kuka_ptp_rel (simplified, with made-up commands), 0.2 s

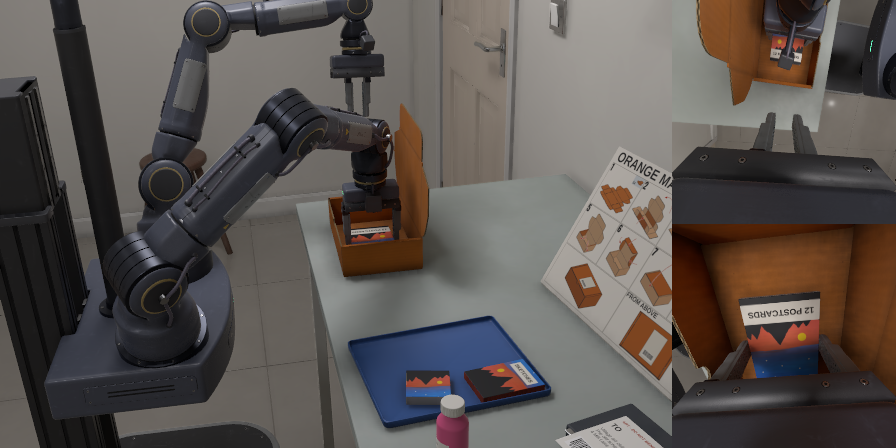R joints -27 59 19 72 -34 69 -33, 477 109 19, 0 0 -100, 100 -1 0, 89. L joints 7 21 8 65 -11 96 -87, 482 285 240, -4 -21 -98, -100 -5 6, 22. Torso joints 347. Base. Camera 273 -1359 733, 8 91 -42, 99 -11 -6

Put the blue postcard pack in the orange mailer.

R: PTP_REL {A1 0.08, A2 -0.02, A3 0.00, A4 -0.12, A5 0.01, A6 0.10, A7 -0.15}
R: GRIP(101.8)
